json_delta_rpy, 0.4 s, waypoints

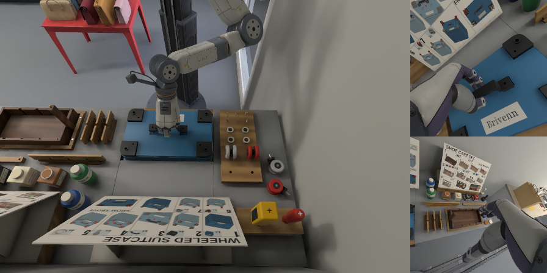R 446 68 466, 0 0 -100, 100 0 0, 96, tips 15 -12 123, 21 106 124, 4 106 125, -13 107 122, -28 104 102. L 388 405 79, -15 -14 -98, -77 -61 20, 18, tips 15 -30 124, 24 -63 125, 7 -63 125, -10 -43 56, -22 -42 50. Base. Camera 618 762 723, -38 -30 -87, -63 78 1

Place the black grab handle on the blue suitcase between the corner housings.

{"right": {"position": {"x": 0.0, "y": -0.2, "z": 0.0}}, "left": {"position": {"x": 0.9, "y": 0.4, "z": -5.1}, "rotation": {"roll": -0.1, "pitch": -0.2, "yaw": 0.5}, "grip": 0.03, "thumb": {"thumb_x": 2.0, "thumb_y": -10.0, "thumb_z": -3.0}, "index": {"index_x": -1.6, "index_y": 5.9, "index_z": -2.0}, "middle": {"middle_x": -1.1, "middle_y": 3.9, "middle_z": -1.5}, "ring": {"ring_x": -0.1, "ring_y": -0.2, "ring_z": -0.1}, "little": {"little_x": 0.4, "little_y": 0.0, "little_z": -0.1}}, "base": {"forward": 0.1, "left": -0.2, "turn_left": 0.0}}
